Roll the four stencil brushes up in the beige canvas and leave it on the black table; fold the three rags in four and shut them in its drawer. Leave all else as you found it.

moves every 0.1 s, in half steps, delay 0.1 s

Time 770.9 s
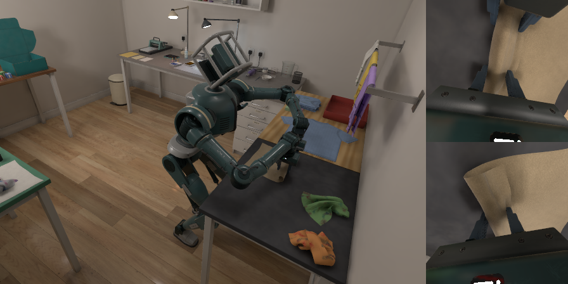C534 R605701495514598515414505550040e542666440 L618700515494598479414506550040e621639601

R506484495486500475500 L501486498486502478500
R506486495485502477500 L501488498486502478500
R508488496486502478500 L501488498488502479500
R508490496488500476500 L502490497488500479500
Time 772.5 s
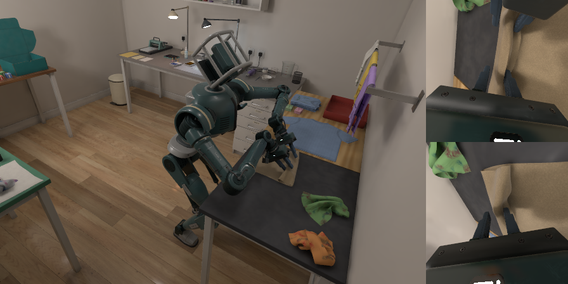C534 R610695492570569483439571536021e535673438 L622695513548570447438570536031e618644612

hold
hold
R500500500
hold
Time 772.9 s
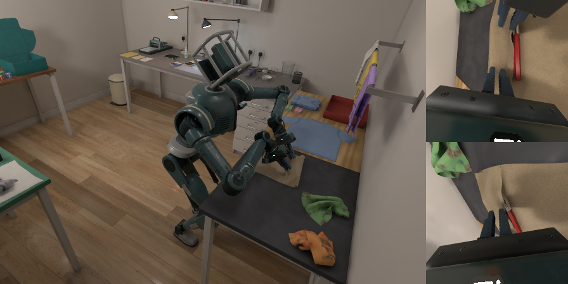C534 R610695492570569483439571536010e535673438 L622695513549569447439571536010e618644612

R500500500500500500540 L500500500500500500540
R503496500504500505540 L501496498504500505540
R504492498506500512540 L500492497508500513540
R505490496512500518540 L501490496512500518540
R508490496514500525540 L501490496514500522540
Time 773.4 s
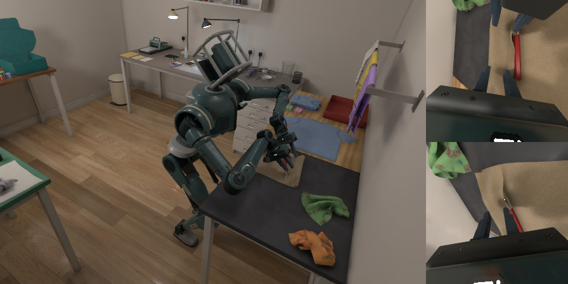C534 R611693492563577487432562540042e536672438 L622693512541577451432562540043e618641611

R511490495516500526540 L499492494516500526540
R510494497516500526540 L501492496516500526540
R508496496516500526540 L501494496516500526540
R508496496516500526539 L501498496516500526540
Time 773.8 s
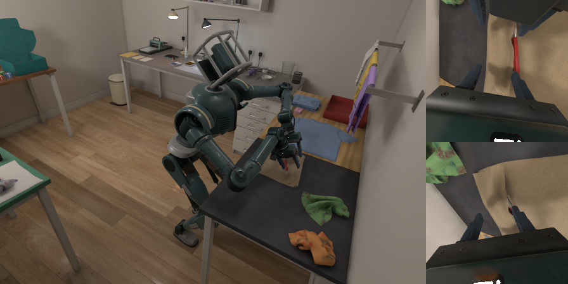C534 R613692491548588496423545545073e540669440 L623692511527587460423545545074e620637607

R507500497516500526500 L501500496516500526536
R505504496516500526500 L502504497516500526500
R507506497516500526500 L502508497516500526500
R507508497516500526500 L502510497516500526500
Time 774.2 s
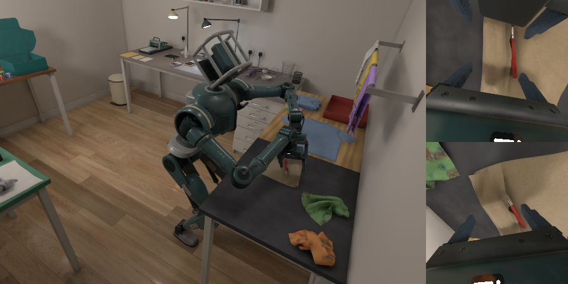C534 R614693490527596508415519550103e543667443 L623692510506596472415520549110e621636601

R507512497515500523500e509494509 L500512497515500523500e505498469
R505512496512500521500 L501512498514500522500e504498471
R505510496510500517500 L501510498510500517500
R503508500508500513500 L501508498506500512500
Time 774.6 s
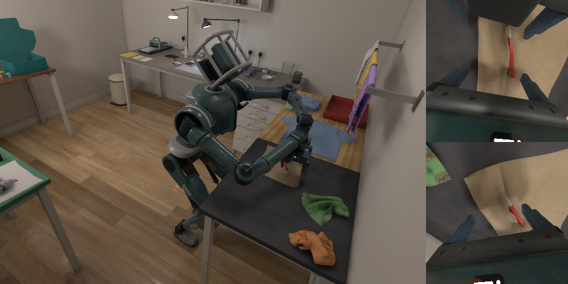C534 R616695490512598517414502551103e546665446 L623695510492598481414503550110e622636595

R501506498 L500506500504500508500
L500502500
R500500500500500500500
hold
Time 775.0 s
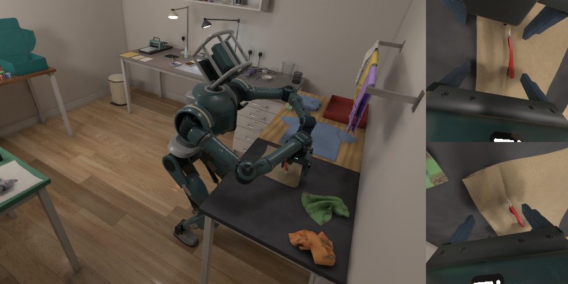C534 R616696489510598518414500551103e547665446 L623695510489598482414500550110e622637594

hold
R502508501 L498506499
R502514501 L498514499501500498500
R502520501 L497520498
R500524500 L496524499
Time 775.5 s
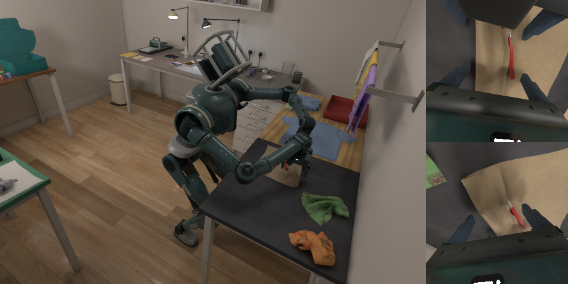C534 R616698490511598518414500551103e546666447 L623698509490598482414500550110e622638593

R500524500 L497524500
R501520498 L500520500
R501516498 L503516500
R500512497 L500512500
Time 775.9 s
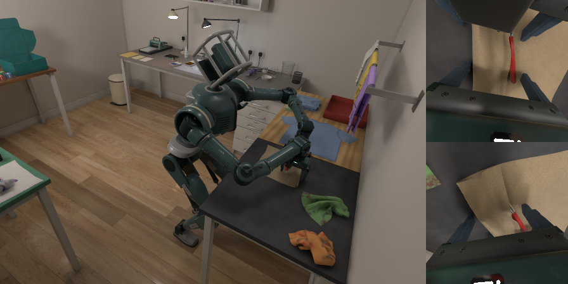C534 R616703490511598518414500551103e545668447 L623703509490598482414500550110e622640593

R500506500 L500506500
R500502500
L500500500
hold
R500500500500500500497 L500500500500500500493
L504500498
